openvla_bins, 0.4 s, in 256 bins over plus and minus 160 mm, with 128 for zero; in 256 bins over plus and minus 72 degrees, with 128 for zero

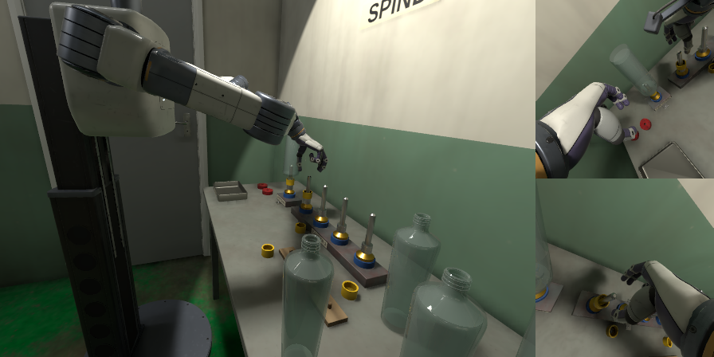R 162 -40 928, -2 95 31, 100 -1 9, 61, tips 15 9 124, 24 85 125, 6 85 126, -10 41 64, -22 40 58. L -31 -202 1085, -4 95 30, -99 0 -15, 44, tips 16 -17 124, 24 -76 125, 6 -77 125, -10 -40 66, -21 -39 59. Base. Camera 1166, 4 -95 -30

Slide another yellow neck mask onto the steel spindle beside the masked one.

121 141 111 133 158 134 162 128 128 128 128 128 128 128 128 128 128 128 129 129 128 129 128 128 128 128 128 128 118 128 128 128 128 128 128 128 128 128 128 128 128 128 128 128 128 128 128
